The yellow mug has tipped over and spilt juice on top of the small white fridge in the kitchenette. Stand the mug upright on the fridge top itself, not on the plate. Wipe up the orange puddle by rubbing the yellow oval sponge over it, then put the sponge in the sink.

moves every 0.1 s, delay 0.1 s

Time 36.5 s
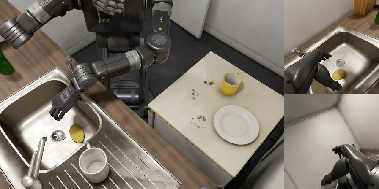C555 R481623441597517481488464408096t515488623i521606624m504606625r487607622l472604602e377659439 L420714394493597524584493554096t515512623i521396625m504394626r487393622l473399604e511672433

L505484505
L503491503
hold
hold
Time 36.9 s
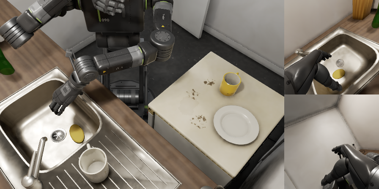C555 R481623441597517481488464408096t515488623i521606624m504606625r487607622l472604602e377659439 L421708395493597524584493554096t515512623i521396625m504394626r487393622l473399604e514669433

hold
hold
hold
L502498502
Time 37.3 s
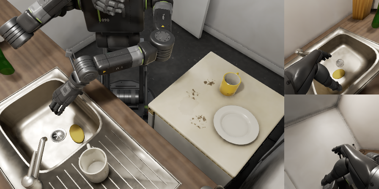C555 R481623441597517481488464408096t515488623i521606624m504606625r487607622l472604602e377659439 L421708395493597524584493554096t515512623i521396625m504394626r487393622l473399604e514669433

hold
hold
L502499501
hold
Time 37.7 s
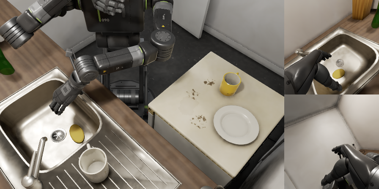C555 R481623441597517481488464408096t515488623i521606624m504606625r487607622l472604602e377659439 L421708396493597524584493554096t515512623i521396625m504394626r487393622l473399604e514668433

hold
hold
hold
hold
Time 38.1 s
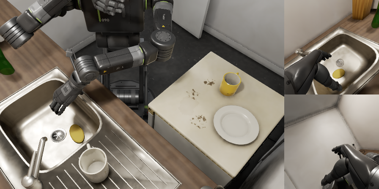C555 R481623441597517481488464408096t515488623i521606624m504606625r487607622l472604602e377659439 L422708396493597524584493554096t515512623i521396625m504394626r487393622l473399604e515669433

hold
hold
hold
hold
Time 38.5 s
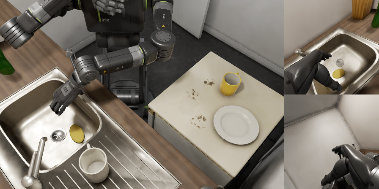C555 R481623441597517481488464408096t515488623i521606624m504606625r487607622l472604602e377659439 L422708396493597524584493554096t515512623i521395625m504394626r487393622l473398604e515669433

hold
hold
hold
hold
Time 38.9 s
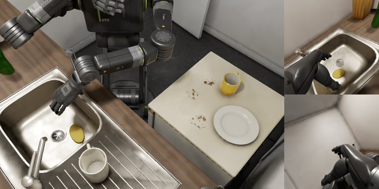C555 R481623441597517481488464408096t515488623i521606624m504606625r487607622l472604602e377659439 L422708396493597524584493554096t515512623i521395625m504394626r487393622l472398604e515669433

hold
hold
hold
hold
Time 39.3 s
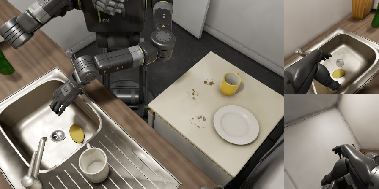C555 R481623441597517481488464408096t515488623i521606624m504606625r487607622l472604602e377659439 L422708396493597524584493554096t515512623i521395625m504394626r487393622l472398604e515669433

hold
hold
hold
hold
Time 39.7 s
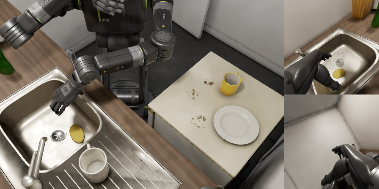C555 R481623441597517481488464408096t515488623i521606624m504606625r487607622l472604602e377659439 L422708396493597524584493554096t515512623i521395625m504394626r487393622l472398604e515669433

done
